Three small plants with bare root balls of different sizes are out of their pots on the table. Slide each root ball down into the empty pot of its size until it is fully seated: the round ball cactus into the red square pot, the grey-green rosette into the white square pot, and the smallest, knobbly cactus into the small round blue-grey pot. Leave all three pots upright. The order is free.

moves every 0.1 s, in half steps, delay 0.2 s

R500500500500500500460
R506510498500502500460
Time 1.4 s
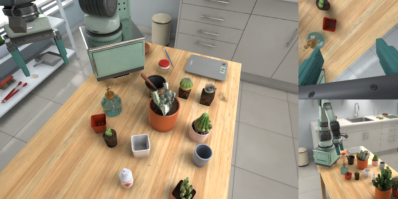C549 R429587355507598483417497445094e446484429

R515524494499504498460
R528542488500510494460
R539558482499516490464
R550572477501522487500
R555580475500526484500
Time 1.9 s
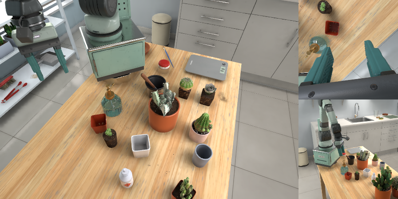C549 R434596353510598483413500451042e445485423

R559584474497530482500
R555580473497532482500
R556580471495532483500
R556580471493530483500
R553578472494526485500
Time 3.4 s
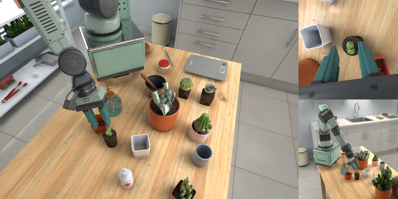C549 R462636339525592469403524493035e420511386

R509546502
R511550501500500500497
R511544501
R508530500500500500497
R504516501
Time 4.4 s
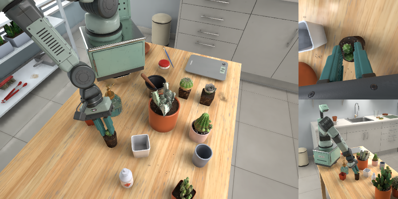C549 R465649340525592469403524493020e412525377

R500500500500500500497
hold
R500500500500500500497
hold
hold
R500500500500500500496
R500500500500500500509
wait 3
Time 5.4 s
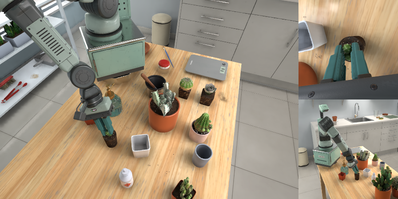C549 R465649340525592469403524493015e412525377

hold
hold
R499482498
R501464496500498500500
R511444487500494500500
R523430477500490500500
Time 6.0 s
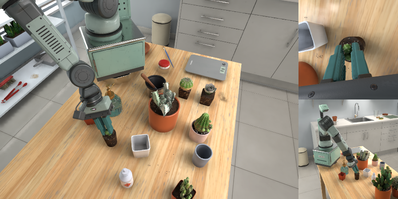C549 R465646339525592469403524493016e413524378

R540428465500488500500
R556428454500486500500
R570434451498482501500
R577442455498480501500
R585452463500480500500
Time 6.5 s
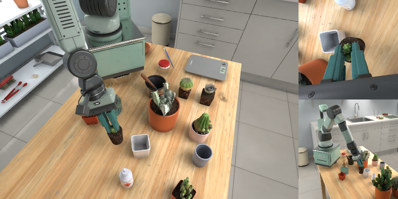C549 R475628331529592472405525483016e440505385

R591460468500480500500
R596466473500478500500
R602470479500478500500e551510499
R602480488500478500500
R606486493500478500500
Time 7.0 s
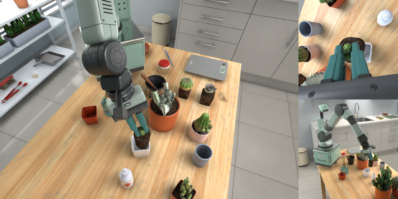C549 R499617322533592479410524464016e465503388

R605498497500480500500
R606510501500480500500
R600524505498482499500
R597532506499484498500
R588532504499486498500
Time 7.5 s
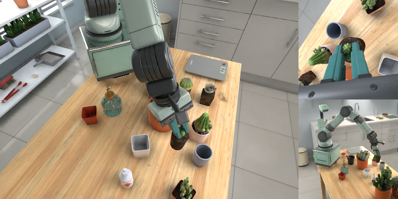C549 R530617321537592486419524446016e482511386

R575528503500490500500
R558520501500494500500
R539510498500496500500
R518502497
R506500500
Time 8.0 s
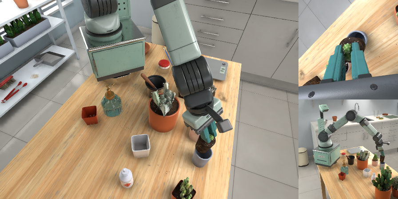C549 R548624321538592489424524440016e493520383

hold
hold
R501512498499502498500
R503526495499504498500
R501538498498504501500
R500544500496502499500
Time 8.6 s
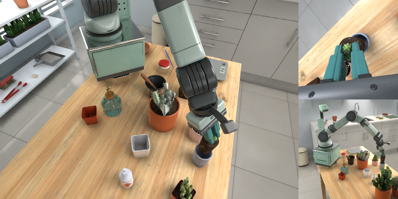C549 R549625321538592489424524440016e493521383

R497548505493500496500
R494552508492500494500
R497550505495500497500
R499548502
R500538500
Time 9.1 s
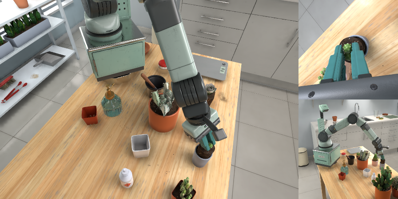C549 R549639322541590484424524440016e492528377

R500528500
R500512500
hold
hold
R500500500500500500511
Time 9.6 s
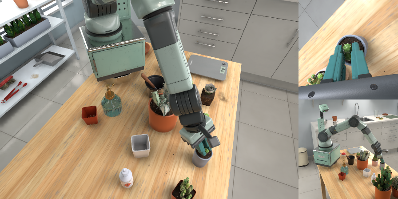C549 R549646322540590484424523440016e492532374

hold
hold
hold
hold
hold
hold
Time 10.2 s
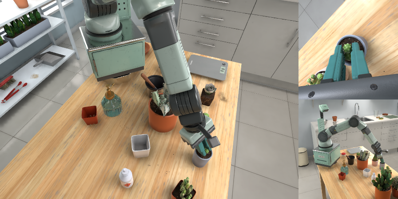C549 R549646322540590484424523440025e492532374

hold
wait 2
R498490499498500501500
R495480497499500502500
R495476495496500509500
R495476495491500515500
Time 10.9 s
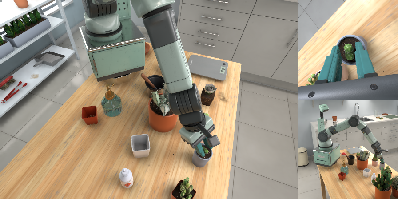C549 R548644321540590483424522440027e492530375

R494480491491498515500
R493486487491500515500
R493496487493500514500
R493504489493500512500
R491512490495500512500
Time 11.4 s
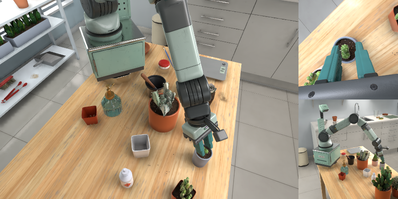C549 R546640319528593477422508438027e502528383

R495514495494500510500
R498516499496500507500
R498516501
hold
hold
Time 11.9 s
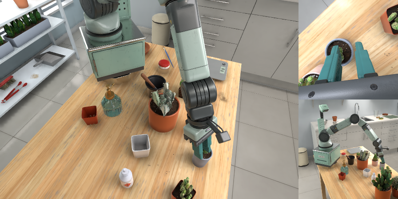C549 R545643317521594473422500438027e507531386

hold
R501512502
R501518502
R499518504
hold
hold
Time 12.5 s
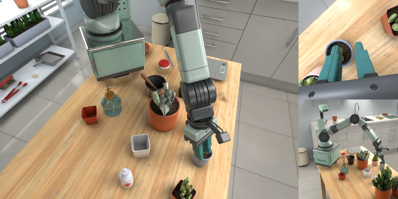C549 R545643317522594472422500438027e507531385

R499500502e497498497
R499482504e495486505
R505452511501496502500e495468522
R512428522500494500540e495452536
R523420539502492499540
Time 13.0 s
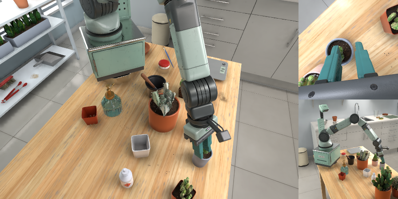C549 R545641318521594473422500438027e506530386

R531422556502490501540
R535436569501488502540
R537450579501486502530
R537464585502486501500
R539476593502484501500
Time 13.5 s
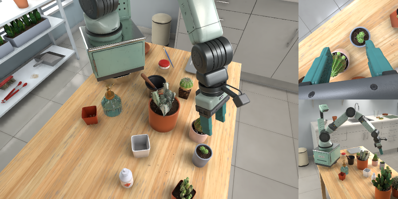C549 R552621332523594476428500431067e506516399

R534492597501484502500e511476557
R530502600501484502500e510482555
R523514602502484501500e506484546
R513526598502484501500
R505532596502484501500
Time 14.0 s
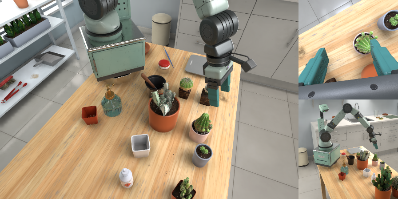C549 R562619361525595481440500420075e508507417

R494538597501484502500
R483544593501484502500
R473546588502486501500
R462548584502486501500
R454546578500488500500
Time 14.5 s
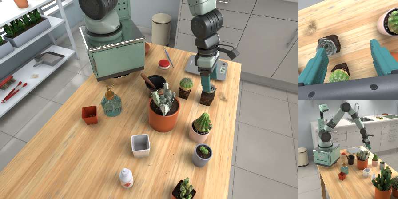C549 R560628384526595485452500413075e508506422

R451538565500490500500
R452532554502492501500
R463524539
R474516528500498500500
R487506514500498500500
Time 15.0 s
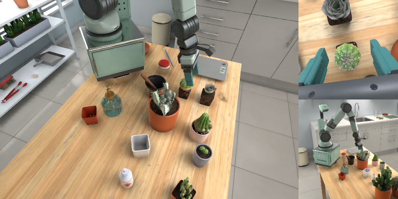C549 R548639402527596488460500408075e506506417

hold
R500500500
hold
R500504500500500500497
R501516502500500500496
R501530504
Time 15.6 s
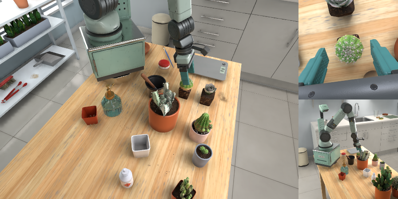C549 R546640404527596489461500408074e505506415

R501542502500500500497
R500550500e530542471
R500544500
R500532500
R500516500
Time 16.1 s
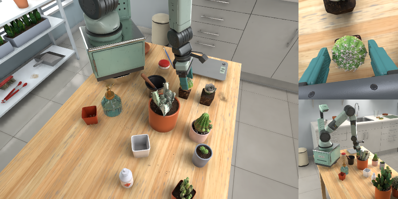C549 R546650405527596489461500408068e510513410

hold
hold
R500500500500500500497
R500500500500500500496
hold
hold
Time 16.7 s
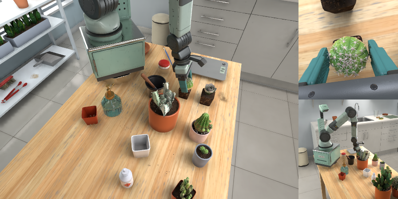C549 R546653405527596489461500408066e513517407

R500500500500500500497
hold
R500500500500500500497
hold
hold
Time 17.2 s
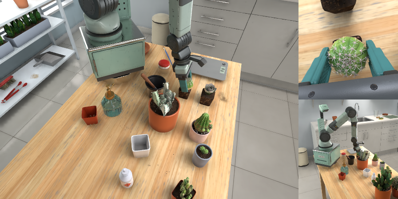C549 R546653405527596489461500408061e513517407

R500500500500500500496
R500500500500500500509
hold
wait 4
Re496502493
Re490504476
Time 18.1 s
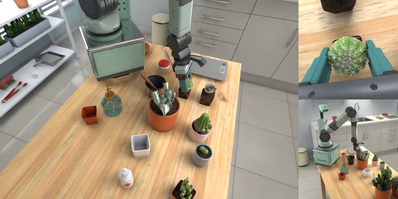C549 R546653405527596489461500408061e513517407

Re482508461
Re477512452
Re474516447
Re470520442
Re467526438
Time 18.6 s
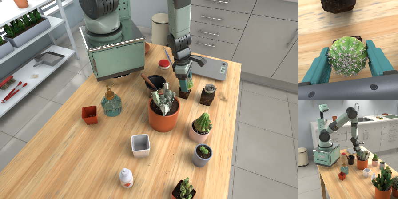C549 R546653405527596489461500408061e509519400

Re462532434
Re459542430
Re456550427
R500494500e456546437
R500478500500502500500e468510471
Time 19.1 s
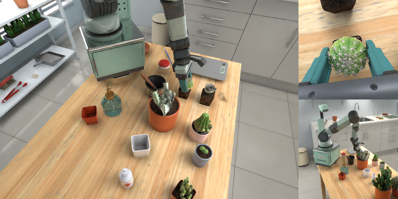C549 R546653405527596489461500408061e500526383

R498458501
R496432501500504500500
R494412502500508500500
R488400503500512500500e451404558
R482396503500512500500e440406561
